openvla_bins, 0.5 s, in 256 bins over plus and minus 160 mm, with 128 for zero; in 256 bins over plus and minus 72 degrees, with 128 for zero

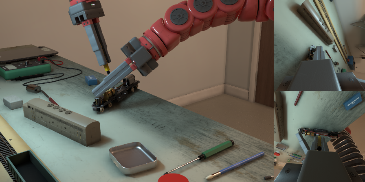R -79 -76 823, 32 94 15, 42 -28 86, 10. L -84 1 752, -76 65 -7, -64 -76 -14, 0. Camera 1140, -3 -95 -32

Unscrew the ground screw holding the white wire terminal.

137 126 144 104 125 140 2 128 128 128 128 128 128 0
